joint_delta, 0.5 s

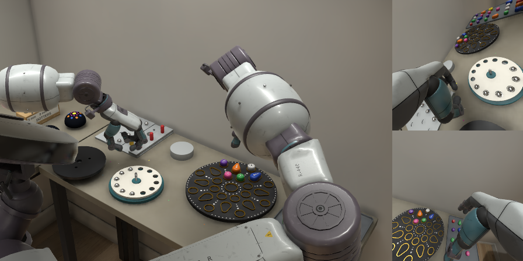R joints 145 28 -88 99 73 -86 72, 790 27 279, 0 0 -100, 100 0 0, 119, tips 21 -14 152, 30 130 154, 6 130 155. L joints -8 91 44 120 86 -57 9, 619 438 57, -7 3 -100, -92 40 8, 8, tips 24 -38 133, 26 -79 135, 9 -55 92. Torso joints 280. Camera 20 -719 962, 51 67 -54, 80 -60 2

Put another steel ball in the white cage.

L513491485382530501430501t500500500i500501500m500500500
